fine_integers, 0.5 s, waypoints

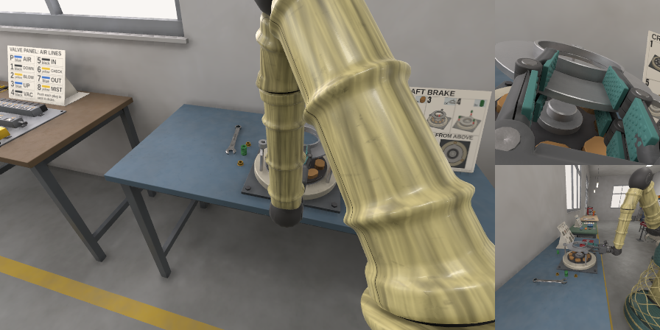R 699 -353 152, 85 -52 8, -52 -85 0, 50. Base. Camera 135 -25 608, 75 -22 -62, -28 -96 0
69913,-35279,15213,18213,-5079,19791,5031,0,0,0

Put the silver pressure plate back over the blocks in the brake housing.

69950,-34776,15435,17562,-4956,20155,5032,6,0,1
